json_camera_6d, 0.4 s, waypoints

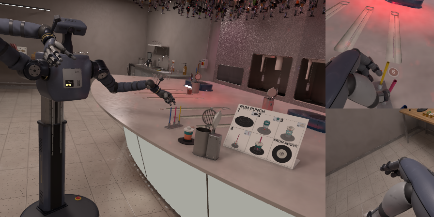R -418 -216 1141, 76 65 4, -19 27 -94, 96, tips 15 -12 123, 21 106 124, 4 106 125, -13 107 122, -28 104 102. L 72 -36 1962, 47 84 -26, -64 12 -76, 17, tips 15 -25 124, 15 -70 125, 7 -44 74, -10 -40 66, -21 -39 60. Base. Camera 584, 10 -97 -23
{"right": {"position": [-0.418, -0.216, 1.141], "rotation": [0.623, -0.709, -0.331, -0.189, 0.274, -0.943], "gripper": 0.096, "thumb": [0.015, -0.012, 0.123], "index": [0.021, 0.106, 0.124], "middle": [0.004, 0.106, 0.125], "ring": [-0.013, 0.107, 0.122], "little": [-0.028, 0.104, 0.102]}, "left": {"position": [0.072, -0.036, 1.962], "rotation": [0.612, -0.526, -0.591, -0.637, 0.116, -0.762], "gripper": 0.017, "thumb": [0.015, -0.025, 0.124], "index": [0.015, -0.070, 0.125], "middle": [0.007, -0.044, 0.074], "ring": [-0.010, -0.040, 0.066], "little": [-0.021, -0.039, 0.060]}, "base": [0.000, 0.000, 0.000]}

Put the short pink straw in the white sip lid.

{"right": {"position": [-0.418, -0.215, 1.142], "rotation": [0.622, -0.709, -0.331, -0.189, 0.274, -0.943], "gripper": 0.096, "thumb": [0.015, -0.012, 0.123], "index": [0.021, 0.106, 0.124], "middle": [0.004, 0.106, 0.125], "ring": [-0.013, 0.107, 0.122], "little": [-0.028, 0.104, 0.102]}, "left": {"position": [0.087, -0.009, 1.952], "rotation": [0.611, -0.526, -0.591, -0.637, 0.117, -0.762], "gripper": 0.006, "thumb": [0.016, -0.036, 0.122], "index": [0.016, -0.058, 0.123], "middle": [0.007, -0.044, 0.073], "ring": [-0.010, -0.041, 0.065], "little": [-0.021, -0.040, 0.059]}, "base": [0.000, 0.000, 0.000]}
